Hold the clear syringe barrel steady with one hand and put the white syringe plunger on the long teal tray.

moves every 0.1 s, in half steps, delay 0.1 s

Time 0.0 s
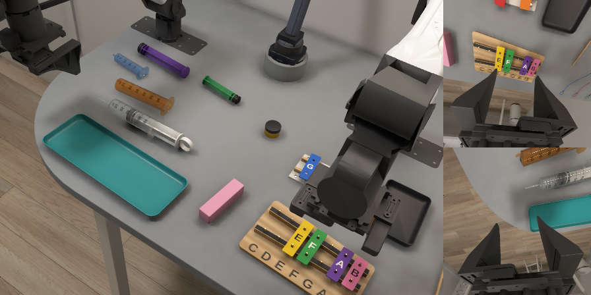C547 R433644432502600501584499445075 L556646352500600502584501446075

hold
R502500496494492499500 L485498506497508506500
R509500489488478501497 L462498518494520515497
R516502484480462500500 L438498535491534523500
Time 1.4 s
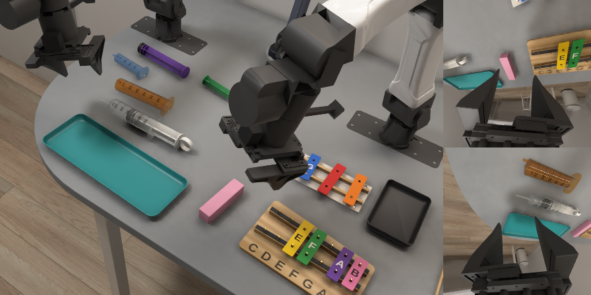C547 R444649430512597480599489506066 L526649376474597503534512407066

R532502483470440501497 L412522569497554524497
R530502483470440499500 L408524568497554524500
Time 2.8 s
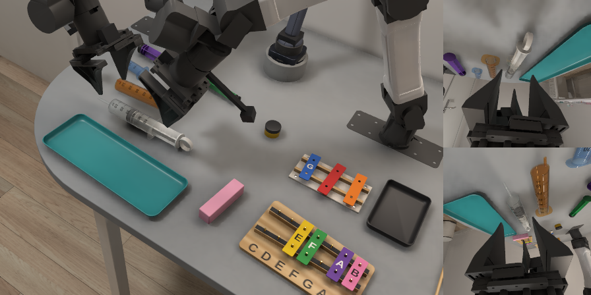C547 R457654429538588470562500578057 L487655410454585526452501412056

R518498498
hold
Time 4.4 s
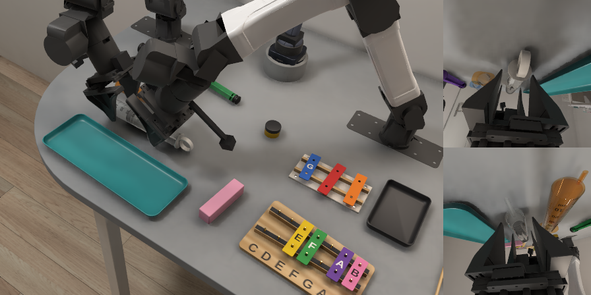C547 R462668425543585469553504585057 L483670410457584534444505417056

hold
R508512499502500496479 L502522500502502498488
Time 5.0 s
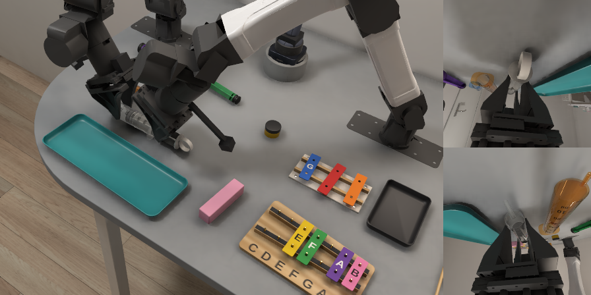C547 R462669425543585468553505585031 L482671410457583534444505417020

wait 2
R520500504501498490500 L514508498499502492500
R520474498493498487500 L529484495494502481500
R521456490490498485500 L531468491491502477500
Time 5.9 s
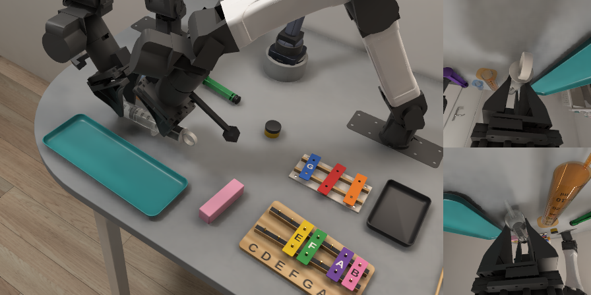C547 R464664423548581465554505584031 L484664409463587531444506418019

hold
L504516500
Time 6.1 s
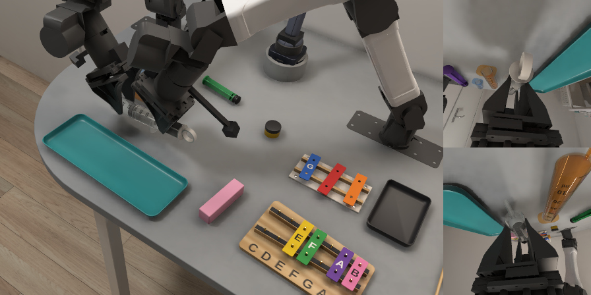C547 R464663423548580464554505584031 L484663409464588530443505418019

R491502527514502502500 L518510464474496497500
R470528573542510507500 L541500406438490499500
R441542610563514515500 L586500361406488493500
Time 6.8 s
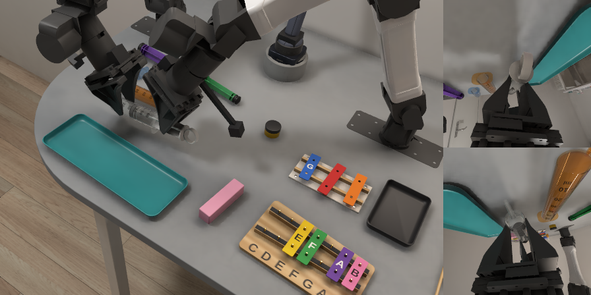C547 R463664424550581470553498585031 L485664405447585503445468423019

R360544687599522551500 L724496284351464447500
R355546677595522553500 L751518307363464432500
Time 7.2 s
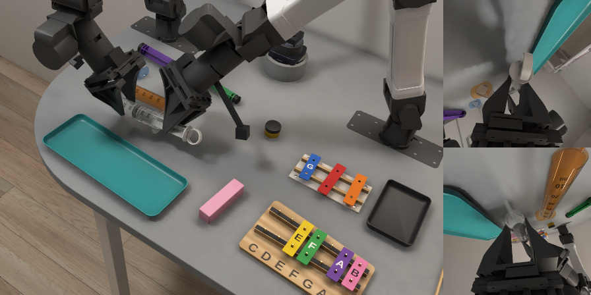C547 R463664425554581476553490584031 L486664403433573484449440438019

R315530602541520585500 L836602391472448356500
R306522577521520597500 L837590405506438340500
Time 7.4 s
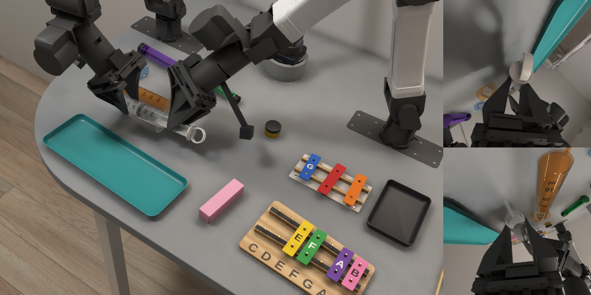C547 R465665427556580480553484584031 L488665405433572482449437441019

R307522573513522600500 L839574422535432329500
R307522569508524604500 L840562432554430325500
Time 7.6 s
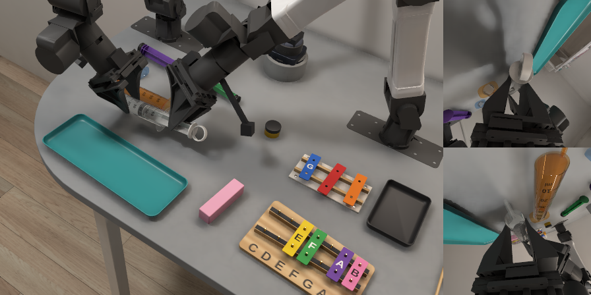C547 R465665427555581477553487584031 L489664406438577486446445437019

R309526571513528602500 L838546446564430324500
R312528577517530603500 L835530457570430325500
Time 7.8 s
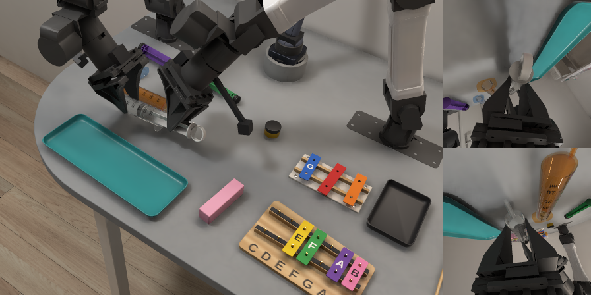C547 R464664426551580470554497584031 L489664405447585497443462427019

R313532586521534601500 L827514460572432325500
R318536600529534600500 L799514439561434338500
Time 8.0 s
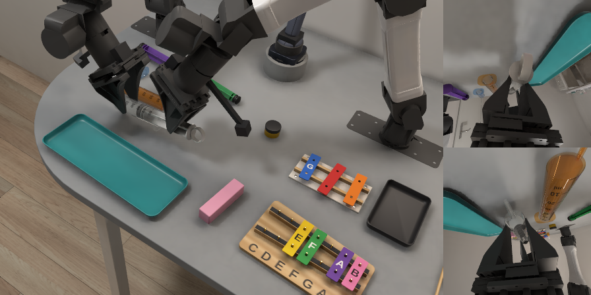C547 R464664426548580464556504583031 L489663405457589512442483420019

R326540615 L761520399540440356500
R341548643559534583500 L743520360495450381500
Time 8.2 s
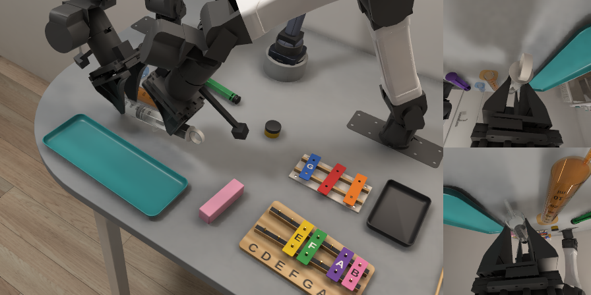C547 R462664425543579457556513582031 L489663405466589529444506417019

R361558678586534562500 L739512324442466407500
R377562697605534548500 L747508309400478424500
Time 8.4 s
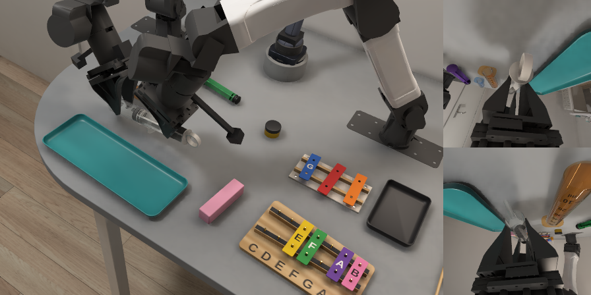C547 R461664423540579454556518581031 L488663403467588533446511417019

R383558702614532541500 L750508301375482434500
R383554700616530539500 L747502292352484439500
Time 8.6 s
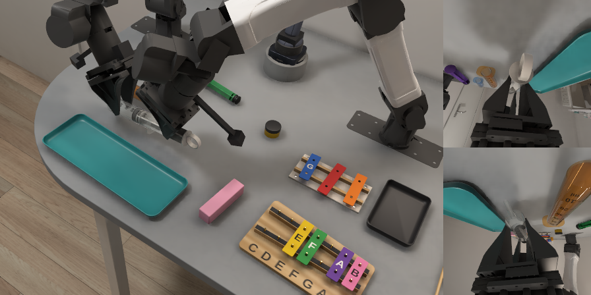C547 R461664423541580456556516582031 L488663403462588529445504416019

R381550702616528539500 L737498287341480444500
R377548701616526539500 L731494287339474448500
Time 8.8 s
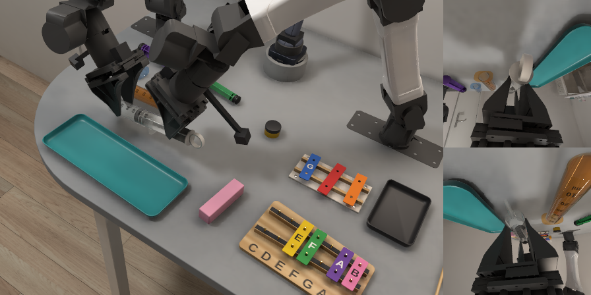C547 R462664423545581462555509583031 L489663402453587514445483419019

R375548699614524541500 L725494290336468451500
R366548690610524543500 L753518307350466437500
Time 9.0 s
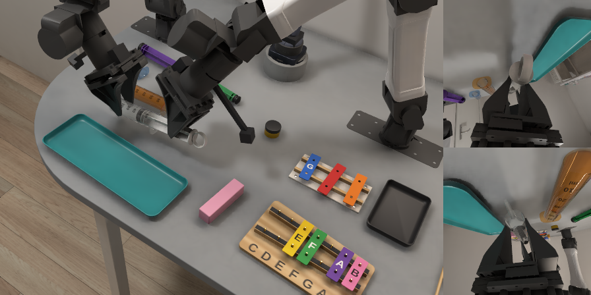C547 R462664423549581468553500585031 L490663401441580495446456428019

R355548677 L796558336373468411500
R338542649582524562500 L825586366417460384500
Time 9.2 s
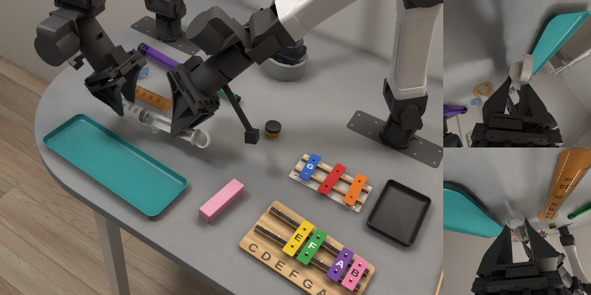C547 R463664424552581473553494585031 L490663400434574487449443436019

R317530608549522582500 L840602394468450357500
R303522582527522596500 L842590410504440339500
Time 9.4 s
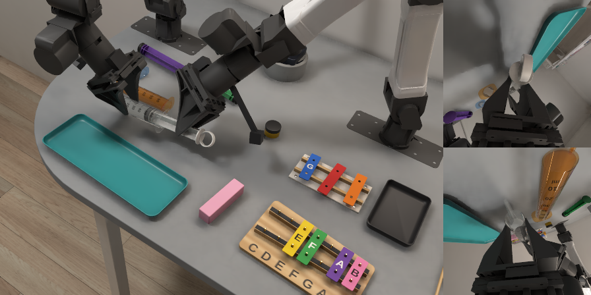C547 R465665427556580479552485584031 L492664402432572483449438440019

R302520576517524603500 L849574423532432326500
R302524576512526606500 L851562437552428323500
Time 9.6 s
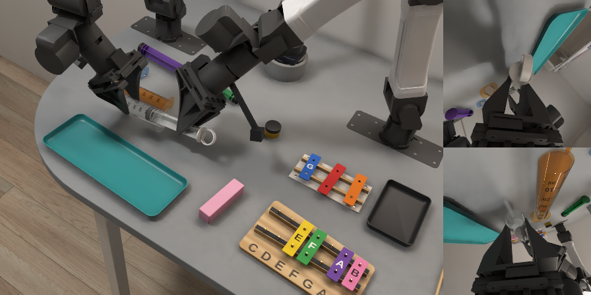C547 R465665427555580477553488584031 L493663402437577486446445436019

R304526580516530604500 L849546453565428320500
R305530589521532603500 L844530462571428321500
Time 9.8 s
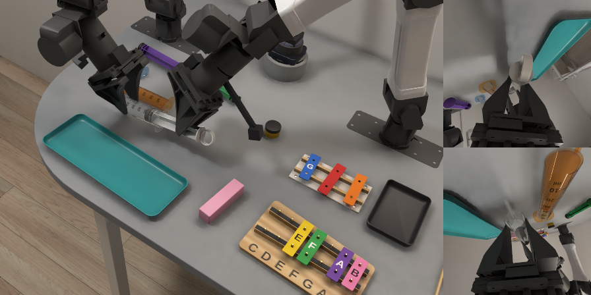C547 R464664426551580470554497584031 L493663402447584498443462427019

R306532597525536603500 L836514466572430323500
R309534607531538602500 L819508456566434328500
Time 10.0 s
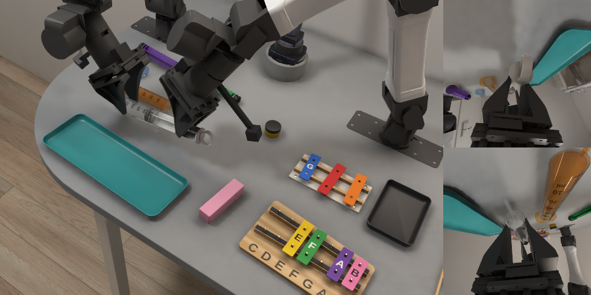C547 R464664425548580464555504583031 L494662402456589512442482420019

R314538618537540601500 L799506439557438337500
R315538622543540597500 L792506430540444345500
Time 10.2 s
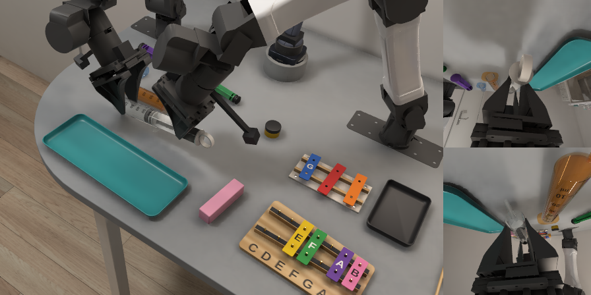C547 R463664425545579458556511582031 L494662402464589527444502417019

R321540625 L792506430
hold
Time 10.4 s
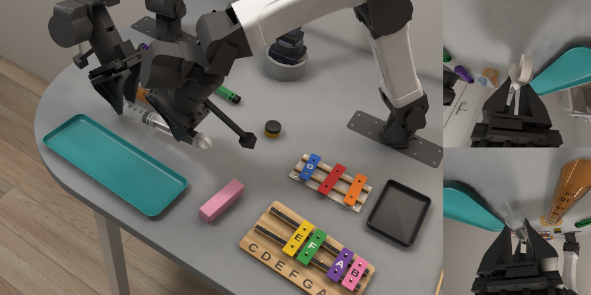C547 R462664424541579454556518581031 L493662401469587538447517417019

hold
R330540636562542577500 L784508425487472370500
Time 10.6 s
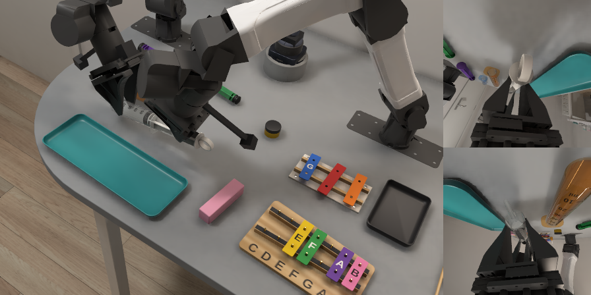C547 R462664423540579453555520581031 L494662401470586541449522417019

R341550661581538566500 L763512385448476393500
R357558683601532552500 L743516340407482417500
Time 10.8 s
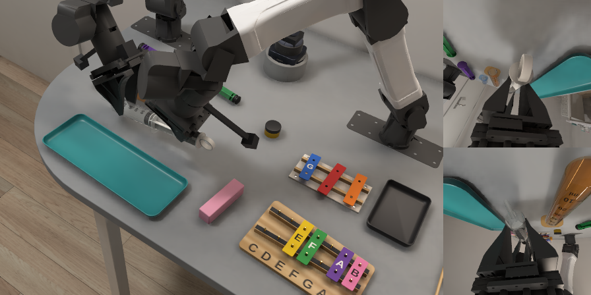C547 R462664423540579453555520581031 L495662402470586542450523417019

R360556687610530545500 L738516318373488431500
R360554687612528543500 L734514301344494440500
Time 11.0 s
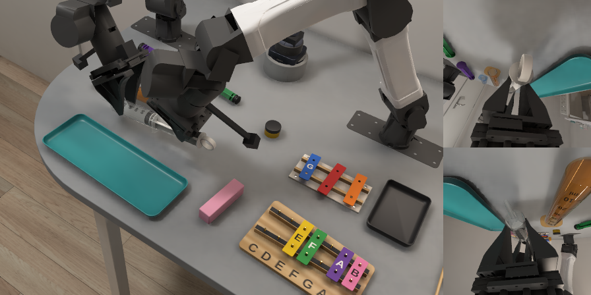C547 R462664423543580458553515583031 L495662401464587534449512415019

R362550690612528541500 L728506296333492443500
R363548694612528541500 L722500296331486447500
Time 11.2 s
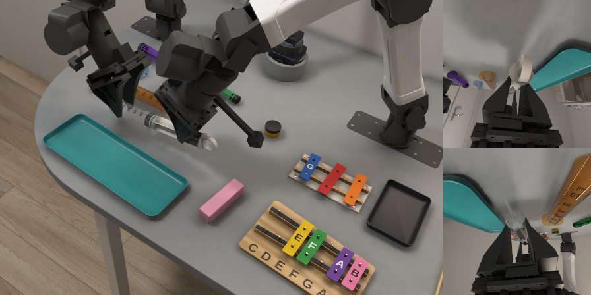C547 R462664422545581463551510585031 L495662399454588515447487416019

R363544694612528541500 L718496297333476449500
R364542690610526543500 L725498304339470448500
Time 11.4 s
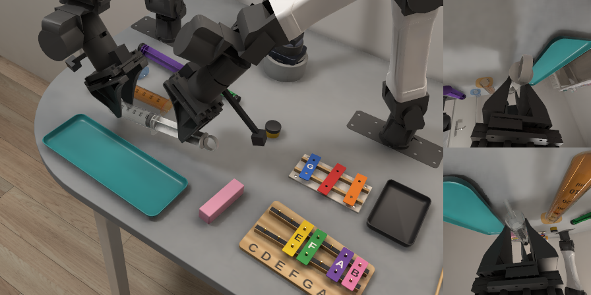C547 R462664422548582467551505586031 L495662398447585502447468421019

R357544679603524546500 L762530332359470426500
R347544664593524551500 L805566361385468398500
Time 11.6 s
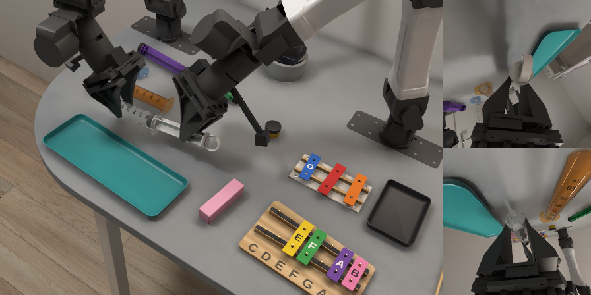C547 R462664423551582473550498587031 L495662398437577488450448431019

R328538630565524564500 L828588392432458372500
R313526592533524578500 L840596416479446351500
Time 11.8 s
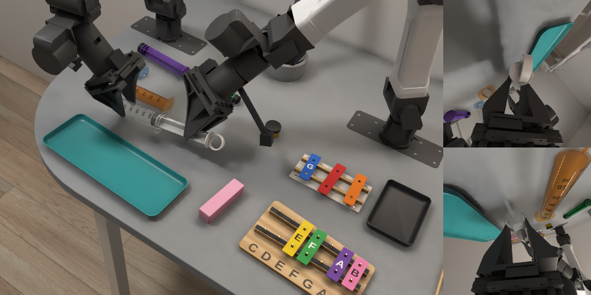C547 R463665425555581480549488586031 L496663399433572481451438439019

R318516562513522584500 L822578430512442344500
R334516544499520580500 L806568448538440345500
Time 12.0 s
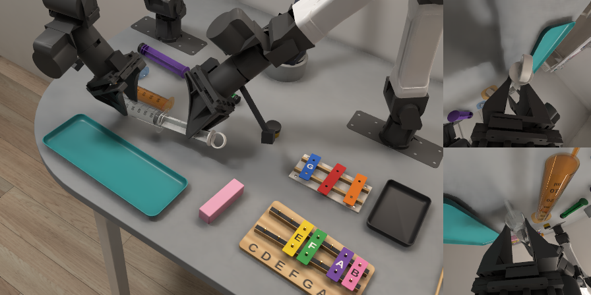C547 R464665426556581480550487586031 L497663400437576482449443436019

R354514526491518576500 L776556465557444353500
R374514510486516567500 L745544483568446363500
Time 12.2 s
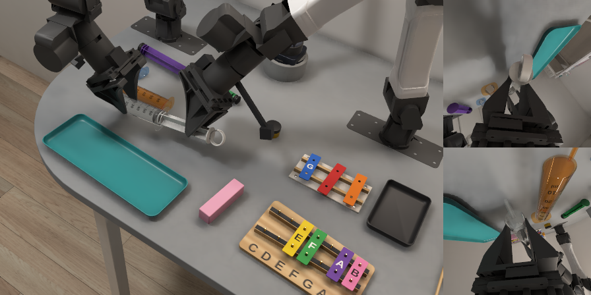C547 R463664426554581475551492586031 L497662401443581489446453431019

R392512498481514558500 L717532500577450372500
R407508487476512552500 L692520514582454380500
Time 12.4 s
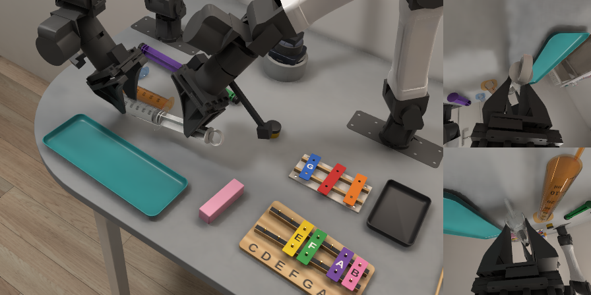C547 R463664425552580470552498585031 L497661401452588501443470423019

R411504486473512547500 L671508517583454387500
R415500486471512543500 L649496517582456395500
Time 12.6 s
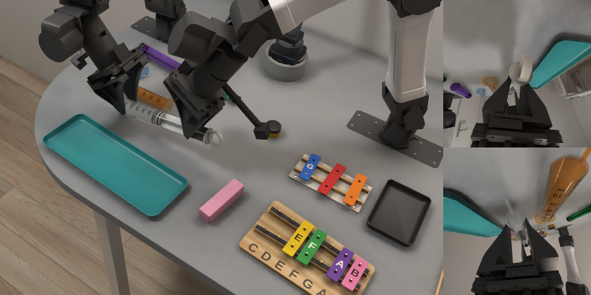C547 R464664424550579464553505585031 L498660401463591518443494418019

R418500493473512541500 L626496506573458404500
R422500499477512540500 L607498494562460414500
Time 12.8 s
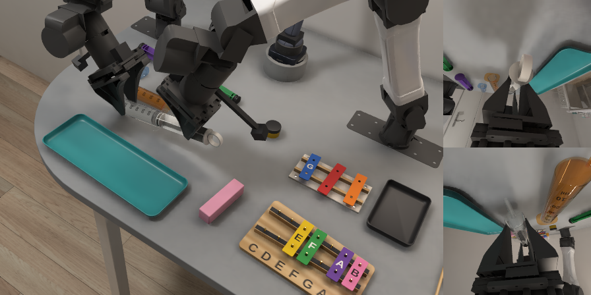C547 R463664424548577459554511583031 L497659401471590532447513416019

R427502504 L606502492
L610504490530470433500
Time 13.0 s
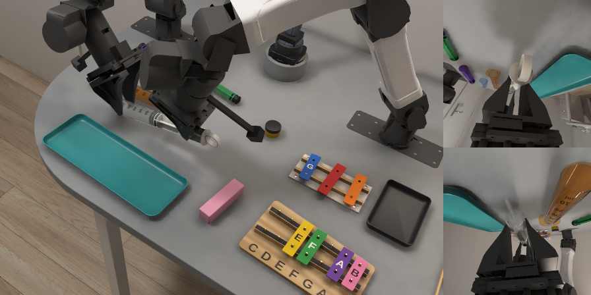C547 R462664423546577455554515582031 L497659401475588540450524417019

L612506490
hold
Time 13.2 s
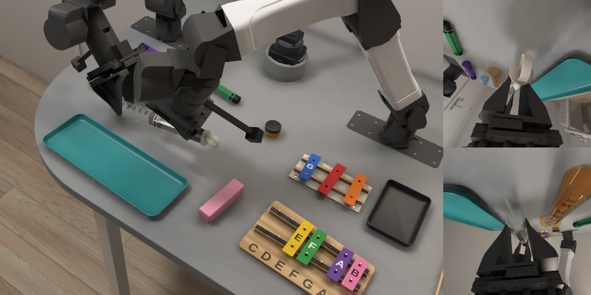C547 R462664423546576454554518582031 L497659402477586545453530417019

R436506513503510527500 L603506479502482448500
R453520539523510515500 L573502446467492474500
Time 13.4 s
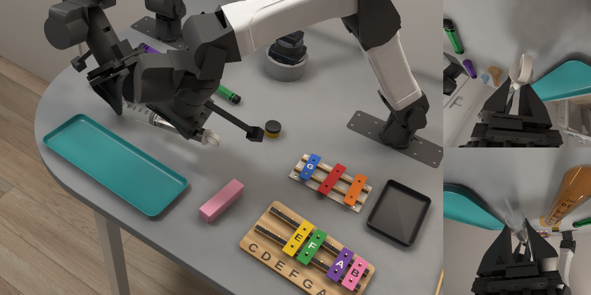C547 R462664423546576453554518582031 L497658402477586546454532417019

R470532567544510501500 L542496412430502500500
R476532574553508496500 L534490397404508515500
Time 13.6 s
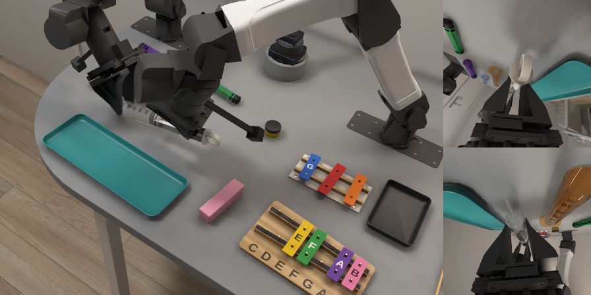C547 R462664423546576454553518583031 L497658402476586544454530416019

R478530574557508492500 L531482387380512525500
R478528574557508494500 L529476387376512528500
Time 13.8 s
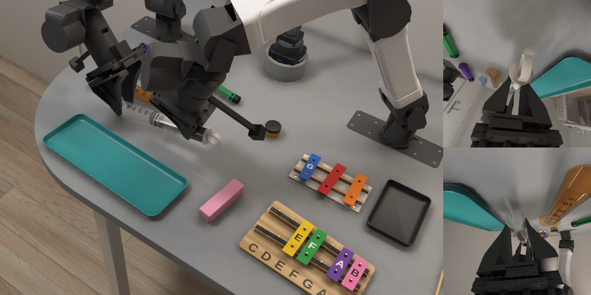C547 R462664423549577458553513584031 L497659402471589534450516415019

R475526576557508496500 L529472389380506529500
R473528575557506498500 L526466392384502529500
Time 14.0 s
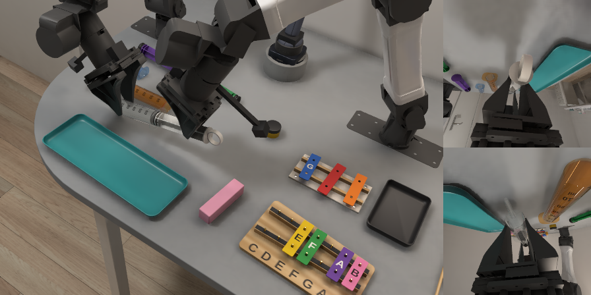C547 R463664424552577462552506585031 L497658400462591517444492417019

R471528575557506498500 L524462394386498529500
R471526575557506498500 L529458401388496528500
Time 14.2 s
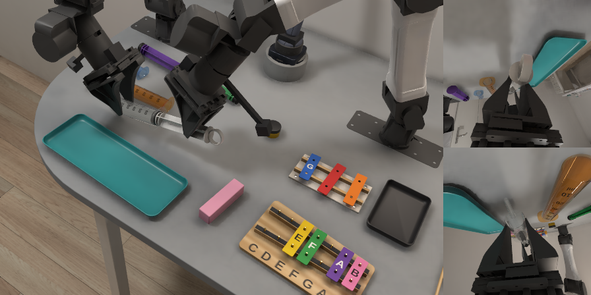C547 R463664423554577466551501586031 L496658399453588502443472423019

R470526573555506498500 L538462410393494524500
R465528564550506502500 L571492427411496506500
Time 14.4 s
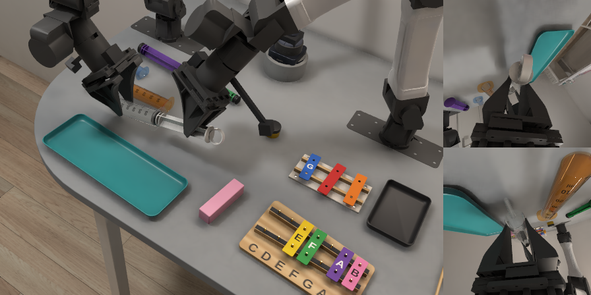C547 R463664424557577472550494586031 L496658399442581487445449434019

R454528549541506509500 L606530450434496482500
R433518521517508526500 L630558468479486453500
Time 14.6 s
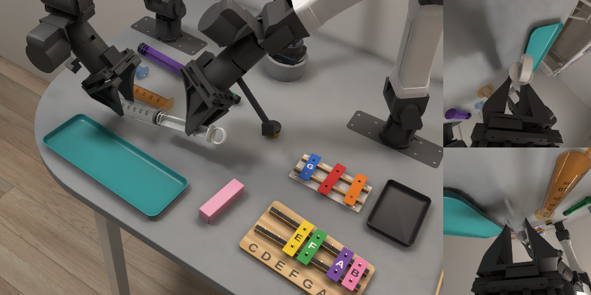C547 R464664424560576475549489586031 L496658399437575480447440441019

R413508490491508545500 L647578482520476426500
R404502479478508554500 L652570489548466411500
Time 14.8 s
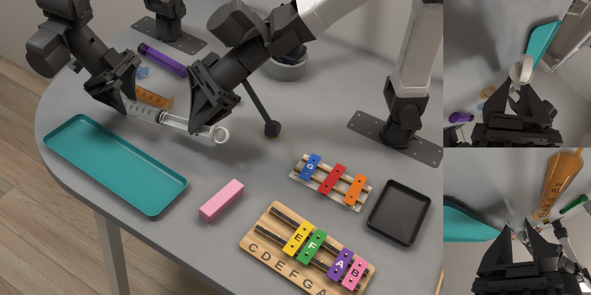C547 R465664425562576478548485586031 L498659400436573478447437443019

R406504479471510557500 L653560497570460401500
R406504481469510559500 L653550503578456400500
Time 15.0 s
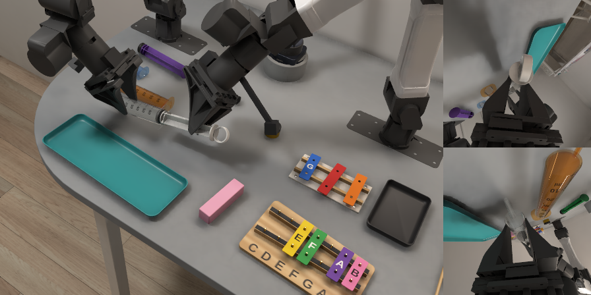C547 R465664425560576475550489586031 L498659399442580484444447437019

R411506486473510557500 L648540505582456401500
R418508495478510552500 L635534495575456410500
